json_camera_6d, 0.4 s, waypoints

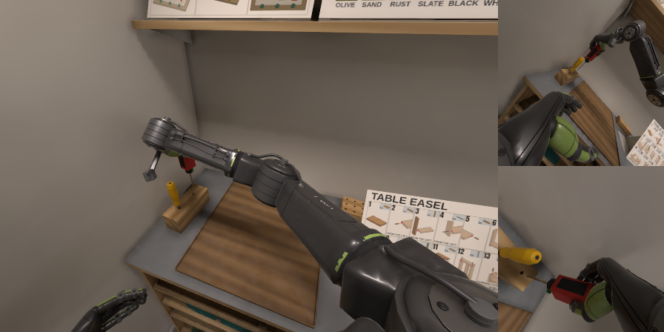R -229 -41 696, 40 22 89, -87 -22 44, 36, tips 15 21 124, 21 73 125, 3 71 126, -12 69 121, -28 68 109. L -227 308 408, 94 -5 35, 33 46 -82, 80, tips 15 1 124, 21 -95 125, 4 -95 125, -12 -95 122, -27 -96 106. Base. Head -32 36. Camera 643, 0 -81 -59
{"right": {"position": [-0.229, -0.041, 0.696], "rotation": [-0.288, 0.952, -0.102, -0.872, -0.216, 0.440], "gripper": 0.036, "thumb": [0.015, 0.021, 0.124], "index": [0.021, 0.073, 0.125], "middle": [0.003, 0.071, 0.126], "ring": [-0.012, 0.069, 0.121], "little": [-0.028, 0.068, 0.109]}, "left": {"position": [-0.227, 0.308, 0.408], "rotation": [0.118, -0.885, -0.450, 0.328, 0.463, -0.824], "gripper": 0.080, "thumb": [0.015, 0.001, 0.124], "index": [0.021, -0.095, 0.125], "middle": [0.004, -0.095, 0.125], "ring": [-0.012, -0.095, 0.122], "little": [-0.027, -0.096, 0.106]}, "base": [0.000, 0.000, 0.000], "head": [-0.557, 0.628]}

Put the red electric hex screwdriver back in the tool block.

{"right": {"position": [-0.228, -0.031, 0.702], "rotation": [-0.299, 0.948, -0.105, -0.873, -0.227, 0.431], "gripper": 0.021, "thumb": [0.015, 0.062, 0.108], "index": [0.021, 0.051, 0.119], "middle": [0.004, 0.057, 0.121], "ring": [-0.012, 0.064, 0.120], "little": [-0.027, 0.066, 0.109]}, "left": {"position": [-0.227, 0.308, 0.408], "rotation": [0.119, -0.885, -0.450, 0.328, 0.463, -0.824], "gripper": 0.081, "thumb": [0.014, 0.001, 0.125], "index": [0.021, -0.094, 0.125], "middle": [0.004, -0.095, 0.125], "ring": [-0.012, -0.095, 0.122], "little": [-0.028, -0.096, 0.106]}, "base": [0.000, 0.000, 0.000], "head": [-0.557, 0.628]}
